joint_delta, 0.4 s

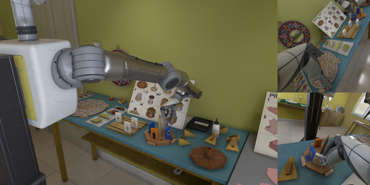R joints 71 34 -124 26 -24 98 48, 607 -303 80, -28 -16 -95, -62 78 6, 0, tips 17 42 134, 17 62 135, 7 48 68, -11 46 60. L joints 98 101 -134 130 58 -14 29, 497 404 222, 0 0 -100, -82 57 0, 104, tips 9 10 133, 25 -112 135, 6 -113 135, -11 -113 131. Torso joints 774. Base. Camera -396 -704 650, 81 48 -33, 50 -87 -3

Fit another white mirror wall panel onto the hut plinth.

R475471491435510522480500t504536481i507465480m500500500r500499500 L501496500498504499500500t500500500m500500500 T499 B500500500
